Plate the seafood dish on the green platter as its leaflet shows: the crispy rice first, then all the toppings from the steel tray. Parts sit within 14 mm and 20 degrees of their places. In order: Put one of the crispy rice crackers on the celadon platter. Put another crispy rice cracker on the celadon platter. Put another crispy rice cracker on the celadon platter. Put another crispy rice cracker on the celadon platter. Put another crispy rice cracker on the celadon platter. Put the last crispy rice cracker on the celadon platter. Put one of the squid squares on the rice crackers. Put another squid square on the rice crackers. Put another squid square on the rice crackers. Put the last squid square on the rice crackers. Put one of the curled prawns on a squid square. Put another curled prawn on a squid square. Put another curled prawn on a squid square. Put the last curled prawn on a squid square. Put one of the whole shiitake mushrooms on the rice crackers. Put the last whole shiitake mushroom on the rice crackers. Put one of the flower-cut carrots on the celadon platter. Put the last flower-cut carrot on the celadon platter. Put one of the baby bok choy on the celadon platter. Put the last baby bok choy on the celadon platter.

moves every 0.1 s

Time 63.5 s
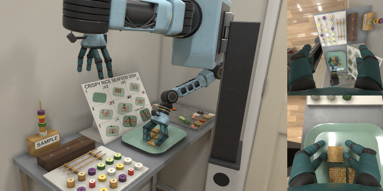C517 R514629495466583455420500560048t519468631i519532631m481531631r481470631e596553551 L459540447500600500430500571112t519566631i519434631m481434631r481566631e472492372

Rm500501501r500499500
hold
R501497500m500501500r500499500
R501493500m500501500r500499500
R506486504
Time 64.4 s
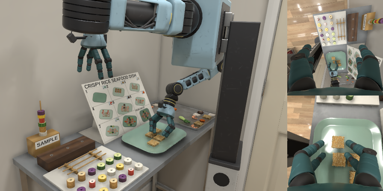C517 R522622501468583454417500556051t519467631i519533631m481533631r481467631e601545561 L459540446500600500430500571112t519566631i519434631m481434631r481566631e472492372

R565498554503469498500
R567500555504461498500
R568501556504457498500
R568501556504456499500
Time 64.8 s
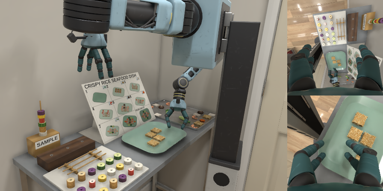C517 R547621522493586449401499513052t519466631i519534631m481533631r481466631e599526581 L459540447500600500430500571112t519566631i519434631m481434631r481566631e472492372

R569500556504456499500
R569500556505456500500
R570501556505456500500
R567503555505456501500
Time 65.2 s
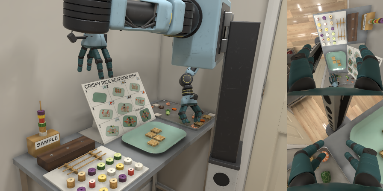C517 R570622542516589457407499463052t519466631i519534631m481533631r481466631e597511588 L459540447500600500430500571112t519566631i519434631m481434631r481566631e472492372

R561506551504457501500
R550508542504462501500
R537512530503470501500
R524512518502480500500
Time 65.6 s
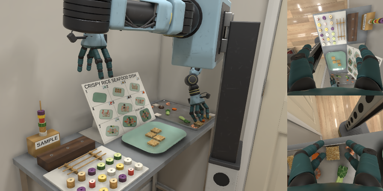C517 R585624556529590469428499430052t519466631i519534631m481533631r481466631e597505590 L459540447500600500430500571112t519566631i519434631m481434631r481566631e472492372

hold
R505503503
R501501501501499500500
hold
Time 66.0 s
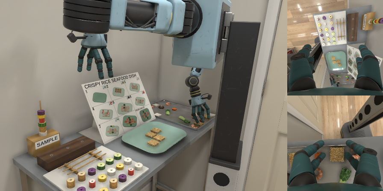C517 R588626558532591472435500424052t519466631i519534631m481533631r481466631e597507589 L459540447500600500430500571112t519566631i519434631m481434631r481566631e472492372

hold
hold
R501499495500501500500
R501500492500502500500
R501504492
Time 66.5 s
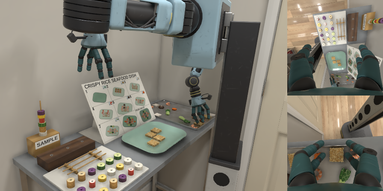C517 R588626557532591472435500424052t519466631i519534631m481533631r481466631e597507589 L459540447500600500430500571112t519566631i519434631m481434631r481566631e472492372

R500508495
R500511498
R500512500t500505500i500495500m500495500r500505500
R501510499
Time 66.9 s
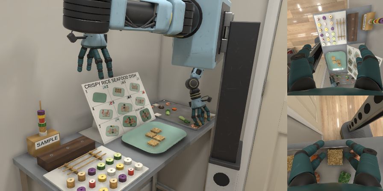C517 R587630556531591472434500425050t519467631i519533631m481533631r481467631e598511588 L459540447500600500430500571112t519566631i519434631m481434631r481566631e472492372

R501506500t500505500i500495500r500505500
R501503499t500502500i500496499m500495499r500504499
R501502500t500504499i500492498m500491498r500508498
R501498500r500509498
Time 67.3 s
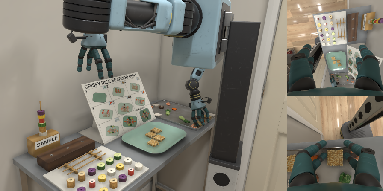C517 R587631556531591472434500425039t519472631i519527630m481529631r481470630e598512588 L459540447500600500430500571112t519566631i519434631m481434631r481566631e472492372

R502493500t500505499i500493499m500490498r500510499
R501485500t500498501i500504501m500499500r500502501
R501481499
R501484499
